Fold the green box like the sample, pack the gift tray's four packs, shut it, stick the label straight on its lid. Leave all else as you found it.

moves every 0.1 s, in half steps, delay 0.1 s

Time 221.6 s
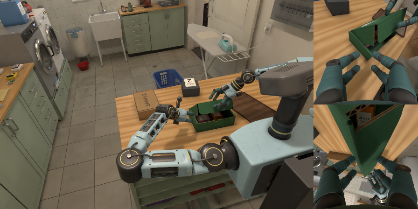C539 R564677467434575505518523404046t519469631i519532631m481531631r481469631e668613436 L522682446551568553582478448026t519521631i519479631m481479631r481521631e462645348

R510536476532494521500 L486484483487490518500
R510534474532492525500 L486484483487490518500
R511534475529490527500 L487484484486490519500
R512530480522488527500 L485484485487490521500
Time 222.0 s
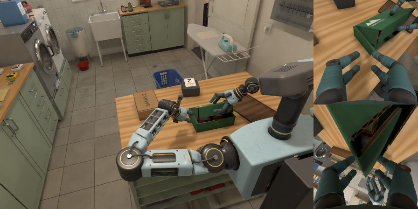C539 R565683464426566515517540410047t519469631i519532631m481531631r481469631e669610433 L519680443541576550587484454026t519521631i519479631m481479631r481521631e462643348

R509528483514488524500 L485486485487490521500
R507522487501492518500i500497499 L485484485488488520500
R502510492485498502500 L487484484487488518500
R500502496468506484500 L486484483486490519500
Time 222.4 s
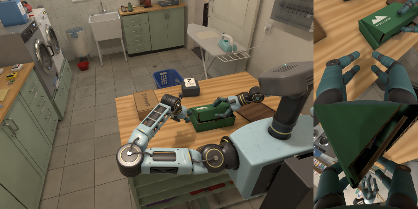C539 R566687461417554516516550415049t519467631i519532631m481531631r481469631e672613435 L517678441529584546591491460026t519521631i519479631m481479631r481521631e463641350

R497498495457510469500t500502500i500497500m500499500r500501500 L486484483486490519500
R495502491453510460500t500505499i500493499m500494499r500507498 L485486485489492518500
R496504489451510454500t500508499i500491499m500490499r500511498 L491492491492494511500
R497508486451506454500t500503500i500501501m500501500r500498500 L497496495
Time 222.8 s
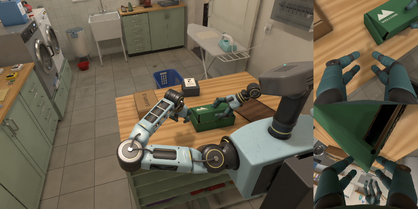C539 R566687461425566508518531406047t518466631i519530631m481530631r481471631e674618437 L514675439517589541594498466026t519521631i519479631m481479631r481521631e463638353

R496510484455504456500i500504501
R496514484461502462500r500493501
R497516486468500467500
R498520488475500475500t501503499
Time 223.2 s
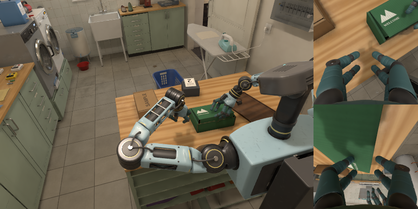C539 R566690458445583489519500402047t518467631i519530631m481530631r481470631e663618441 L513675438514591540594500467026t519521631i519479631m481479631r481521631e463637354

R499522489
R502520492t501503500
hold
R503492496
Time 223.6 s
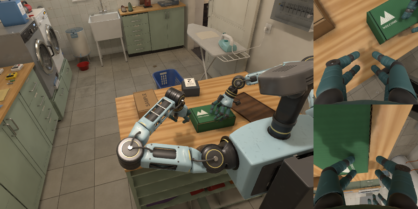C539 R565693457452586482518490402046t519469631i519531631m481530631r481469631e660619442 L513675438514590540594500467026t519521631i519479631m481479631r481521631e463637353

R503456496t500502500
R506436503504490500500t500501500
R518440513513472499500t500499500
R530460520522454499500
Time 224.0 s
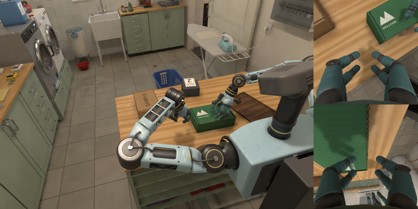C539 R566687457453587482521491403044t519471631i519531631m481530631r481469631e661617441 L513675438515590540594500467026t519521631i519479631m481479631r481521631e463637353

R535474526528442501500
R539480529530436500500
R539482529531434501500
R541482528531434501500
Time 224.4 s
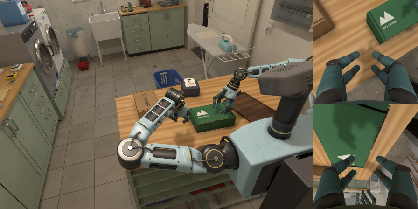C539 R571683461458589481546503411045t519470631i519531631m481530631r481469631e663618441 L513675438515590540594500467026t519521631i519479631m481479631r481521631e463637353

R540482526532434500500e509504500
R541484528531436499500e506500499
R540484526531434499500
R538484527531434499500
